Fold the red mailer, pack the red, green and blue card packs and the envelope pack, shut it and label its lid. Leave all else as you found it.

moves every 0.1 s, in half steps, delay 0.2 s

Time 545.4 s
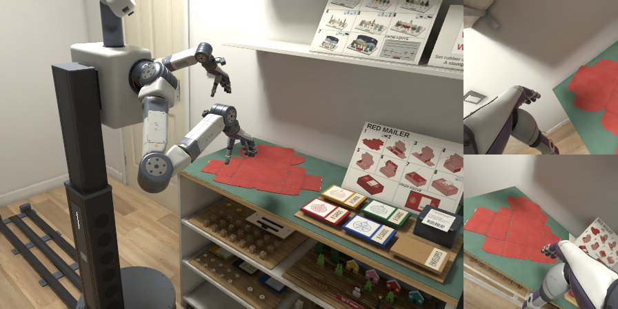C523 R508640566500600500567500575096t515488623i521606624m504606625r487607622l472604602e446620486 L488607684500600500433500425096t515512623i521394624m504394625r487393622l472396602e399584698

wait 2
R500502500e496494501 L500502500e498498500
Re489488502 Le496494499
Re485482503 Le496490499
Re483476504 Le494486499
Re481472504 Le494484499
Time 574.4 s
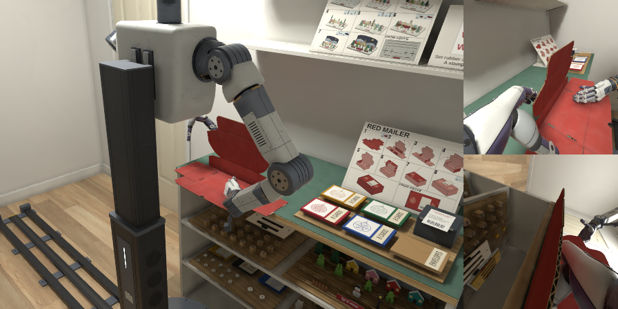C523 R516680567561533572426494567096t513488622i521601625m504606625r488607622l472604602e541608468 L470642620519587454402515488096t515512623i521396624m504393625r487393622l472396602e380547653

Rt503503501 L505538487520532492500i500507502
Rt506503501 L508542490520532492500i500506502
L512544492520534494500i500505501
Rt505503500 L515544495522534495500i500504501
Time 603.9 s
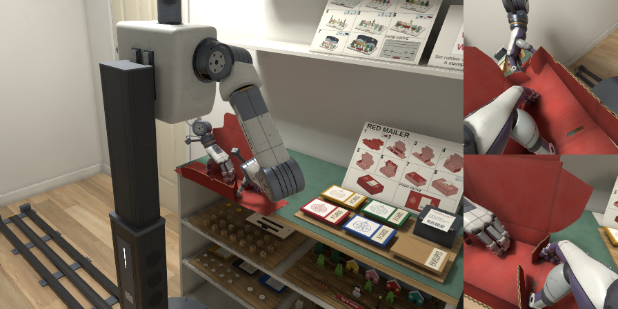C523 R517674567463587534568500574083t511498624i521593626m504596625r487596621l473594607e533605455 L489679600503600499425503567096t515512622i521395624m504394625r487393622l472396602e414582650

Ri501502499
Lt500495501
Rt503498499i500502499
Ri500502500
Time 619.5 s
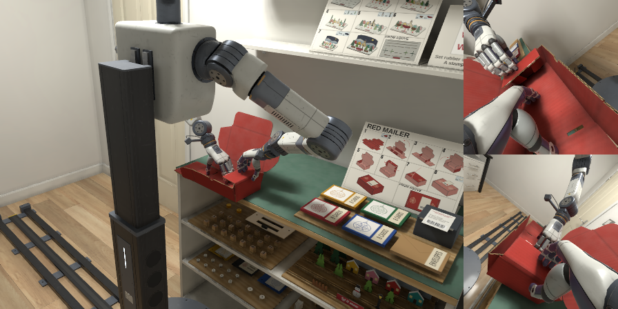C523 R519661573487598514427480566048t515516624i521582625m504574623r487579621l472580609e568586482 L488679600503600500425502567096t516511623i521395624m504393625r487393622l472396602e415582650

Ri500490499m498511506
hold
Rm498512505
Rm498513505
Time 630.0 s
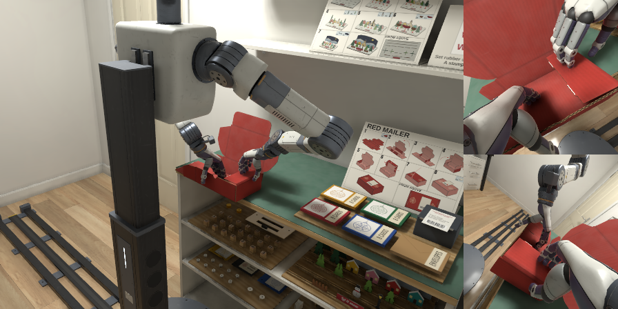C523 R520661572489599511427484567047t515516624i521578625m504578625r487579621l472580609e569586482 L485675585506594467430480431096t515512623i521395624m504393625r488396622l472396602e417592644

Rm500504501 Lm500499500r495486496
R506508501506500510500 Lr495486495
R509512498516500520500
R515514495523500528500m500502501 Lr495485495
R517512496526500530500 Lm500499500r495488496
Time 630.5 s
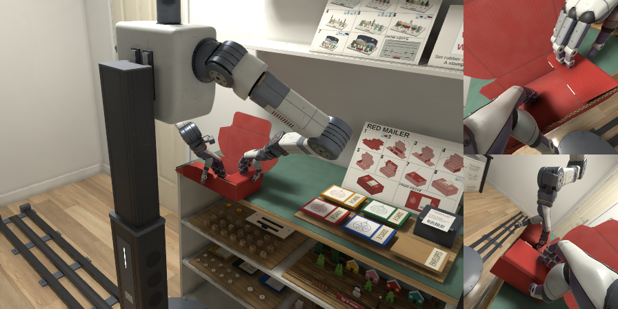C523 R520662572484598515428479566048t515516624i521578625m504581626r487579621l472580609e569586482 L485675585506594467430480431096t515512623i521395624m504393625r488395622l472396602e417592644

R517510496528502531500m500499500
R516510493528502531500m500497499 Lr499501500
R519508490528502531500m500496499 Lr500504501
R524506485528502531500m500495499 Lm499496501r500505502
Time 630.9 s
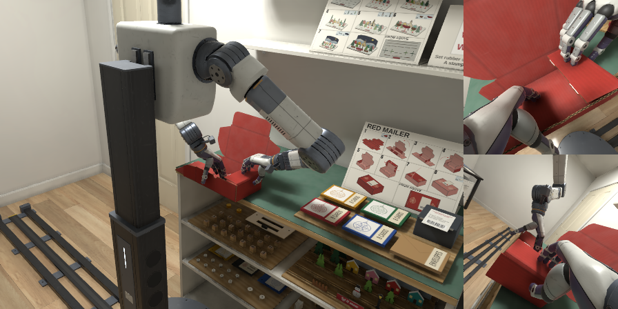C523 R522663571465588531435453559050t515516624i521578625m504583627r487579621l472580609e562593474 L485675586506594467430480431096t515513623i521395624m505396625r484381618l472396602e417592644

R521510488520502521500 Lm499495501r501506502
R513518495510502510500m500495499 Lt500498501r501507503
R504522501 Lm498493501r502508503
R503524503i500499500m500495499 Lm498493500r502509503
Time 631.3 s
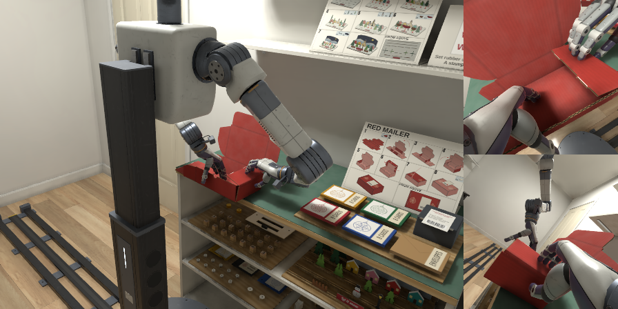C523 R524664569451575545445433550049t515516624i521578625m504581626r487579621l472580609e554600472 L485675586506594467430480431096t515513623i521395624m505396625r485384618l472396602e417591644

R502524502 Lm498493500r502510503
R503526503m501493499 Lm498492499r501509503
R501526504m501491499 Lt499499500
R496524507i499495500m501490499 Lm498491499r500508502
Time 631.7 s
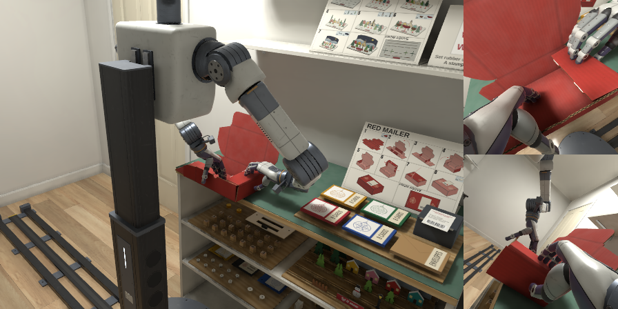C523 R524667570450573546446432549051t515516624i521581626m504583626r487579621l472580609e552602474 L485675586506594467430481431096t516512623i521395624m505396626r487390621l472396602e417591644

R496514507i499495500m500492499 Lt499500500m497491499
R501508504m500493499 Lm497490499r500508502
Lm497489499r500508503
Rm500496499
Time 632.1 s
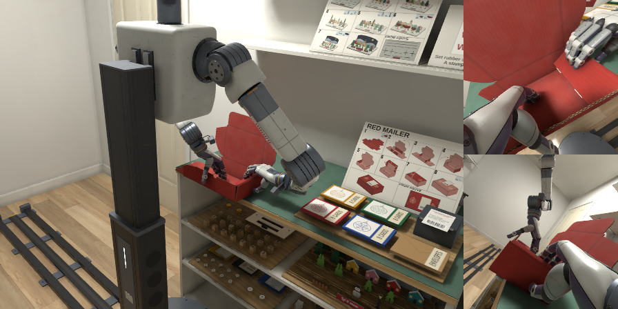C523 R523670571450574546446432550046t515516624i521577626m504576625r487579621l472580609e551604475 L485675586506594467430481432096t515512623i521395624m504396626r488392621l472396602e417591644

Lm498489499
Rm500497499
Rm500498500 Lm497488498
R504506501497500497500i501499500
R506508499489500487500m500498500
R504510499480500479500i501500499m500498500 Lt501499500m497487497r499507501
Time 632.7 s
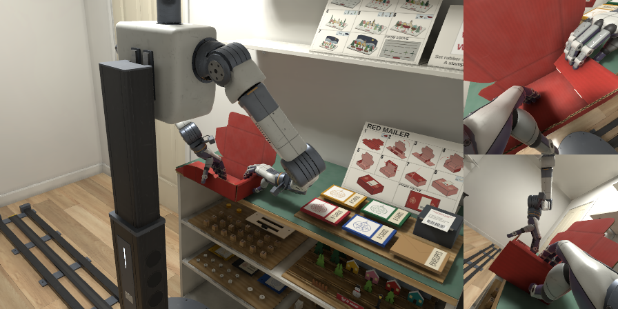C523 R523670571450574546446433550045t515516624i520577626m504576625r487579621l472580609e551604476 L485675586506594467430481432096t515512623i521395624m504396626r488393622l472396602e417591644

R504506501477500476500m500499500
R501504504477500476500 Lt501500500
R501500506477500476500e532468505 Lt500501500
R501498504480502479500i499499500m500499500 Lm498487498r499505502
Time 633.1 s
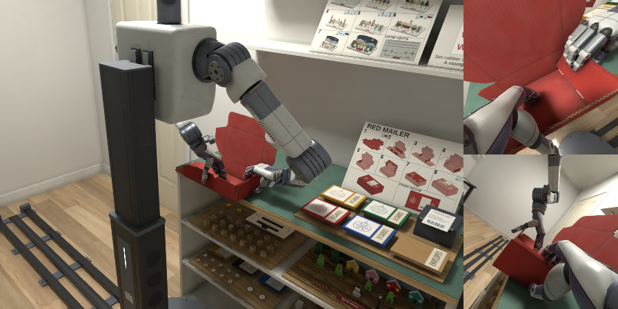C523 R523671570459584537438445556046t515516624i522577625m504577625r487579621l472580609e555600475 L485675586506594467430481432096t515511623i521395624m504394625r488394622l472396602e417591644

R501498504489502487500i499499501
hold
R503502503498500500500 Lr499505502
hold
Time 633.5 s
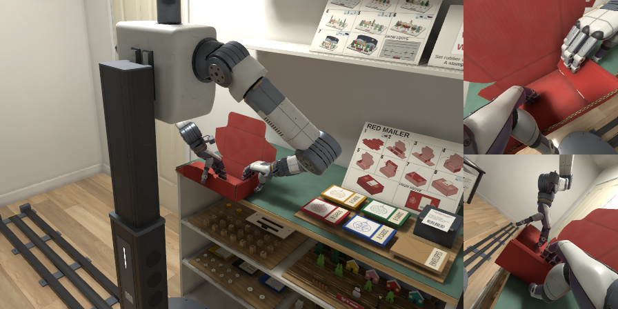C523 R523671571472592527432461562046t515516624i521578625m504577625r487579621l472580609e561595476 L485675586506594467429481432096t515513623i521395624m504394625r488394622l472396602e417591644

Lr498504501
Rt500502500r500498500l500497500 Lt500499500
R501504504495498495500t500505500i500499500m500499500r500495500l500495500 Lm499490497
R499506506487496487500m499500500l500495500 Lt500499500
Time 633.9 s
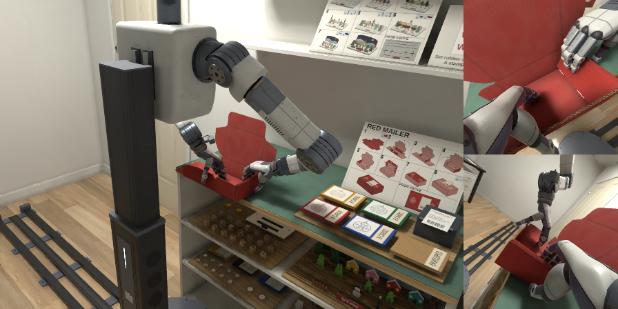C523 R523671571473593526432462563047t515516624i521578626m504577625r487578621l472580609e561594476 L485675586506594467429481432096t515513623i521395624m504392625r488394622l472396602e417591644

R496508507482496480500t500504500m499500500r500495500l500495500
R496508509480496479500t500504500m501500500r500501500l500495500 Lm499497499r498502501
R496506509480494479500t500504500m501500500l500495500 Lm500502501
R494506507482494480500t500504500l500495500 Lm500504501r497500501
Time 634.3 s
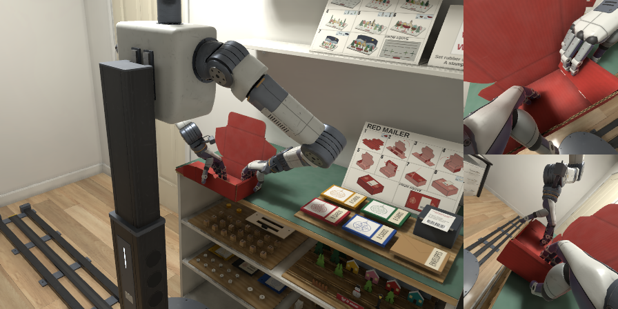C523 R523672571482597517427475564042t515521624i521578626m503578625r487574621l473574609e564592480 L485675586506594467430481432096t515512623i521395624m503383623r488396622l472396602e417591644

R497512505482496480500t500504500l500495500 Lm500506502
R497522505484496482500t500504500l500495500 Lm500508502r497499501
R501520504489496487500t500504500l500495500 Lm500508502
R504510501493498492500t500504500l500495500 Lm501509502r496498501
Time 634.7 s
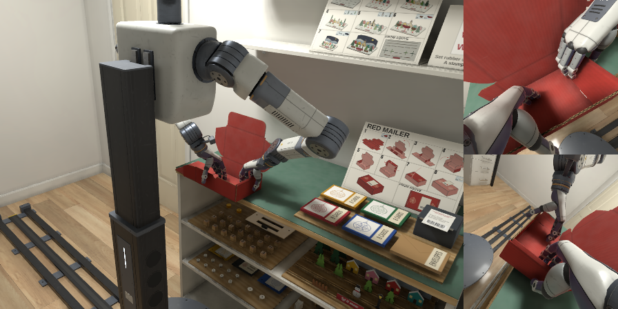C523 R522674572496600504423494563037t515526624i521578626m504578625r487576621l473568609e569588489 L485675586506594468430481431096t515512623i521395624m503386623r488396622l472396602e417591644

R506500499t499503500l500501500 Lm501507502
R504498499t499503500l500501500 Lt500498500m500506501r496497500
R506498499t500503500 Lt500499500m500501500
R506498499t500503500 Lt500501500m500498499r495497499
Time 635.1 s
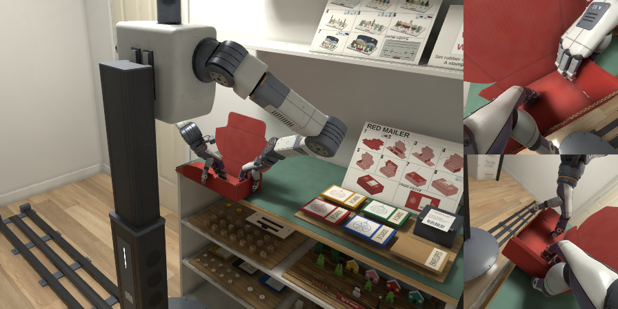C523 R522675572500600500422500562033t515530624i521578626m504578625r487576621l472566609e569589492 L485675586506594468430481431096t515512623i521395624m504395626r489395623l472396602e417591644

R506498499t500503500i500499500 Lr495496499
R504498499t500503500 Lm500498500
R504496499t500503500
R506496499t500503500 Lr495496499
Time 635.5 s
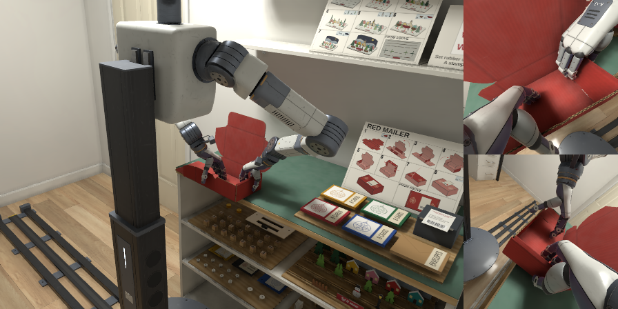C523 R523675571500600500422500562030t515534624i521579626m504578625r487576621l472567609e569588491 L485675586506594467430481432096t515513623i521395624m504394625r488395622l472396602e417591644

Rt500503500
Rt500503500 Lr495495499
Rt500503500 Lt500499500
Rt500500499i500498499l500505500
Rt501515494i500490498m500495499r501498500l500507500 Lr494495499
